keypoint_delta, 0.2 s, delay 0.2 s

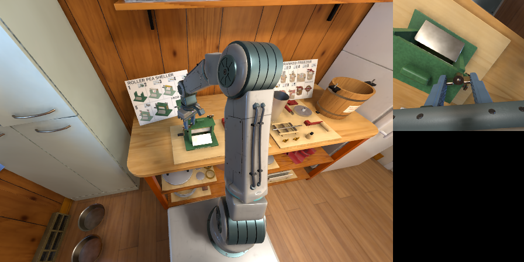R -37 545 535, 0 100 0, -68 0 -74, 39. Base. Camera 721, 0 74 67, 100 0 0

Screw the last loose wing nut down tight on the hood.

R500500500480500461520500538 B500500500
